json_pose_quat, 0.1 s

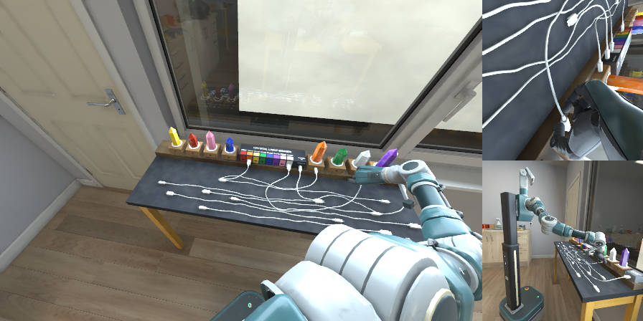R 187 -749 49, 29 -56 -78, 66 70 -26, 9, tips 19 30 107, 18 64 108, 6 44 66, -10 41 58, -22 41 53. Base. Head -35 48. Camera 114 -52 693, 55 -38 -75, -57 -82 0
{"arm": {"position": [0.187, -0.749, 0.049], "rotation": [0.242, 0.310, 0.890, -0.230], "gripper": 0.009, "thumb": [0.019, 0.030, 0.107], "index": [0.018, 0.064, 0.108], "middle": [0.006, 0.044, 0.066], "ring": [-0.010, 0.041, 0.058], "little": [-0.022, 0.041, 0.053]}, "base": [0.000, 0.000, 0.000], "head": [-0.608, 0.839]}

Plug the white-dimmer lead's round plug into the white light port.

{"arm": {"position": [0.184, -0.747, 0.049], "rotation": [0.243, 0.319, 0.886, -0.232], "gripper": 0.008, "thumb": [0.018, 0.030, 0.107], "middle": [0.006, 0.044, 0.072], "ring": [-0.010, 0.041, 0.063], "little": [-0.022, 0.041, 0.057]}}
